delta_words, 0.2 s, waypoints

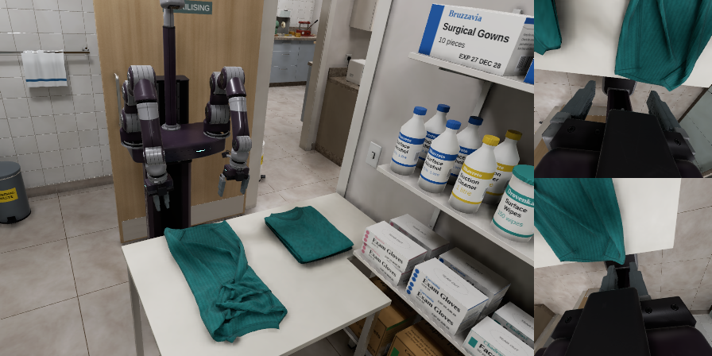R -319 815 1180, 6 99 10, -86 11 -49, 24. L -63 814 1324, -12 99 0, -86 -11 -49, 94. Base. Camera 1815, 5 48 87, 99 -10 0

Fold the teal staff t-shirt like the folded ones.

R right 5 down 16 away 13 tipaway 1 open 6 L left 10 down 16 near 1 tipaway 0 close 40 B500500500
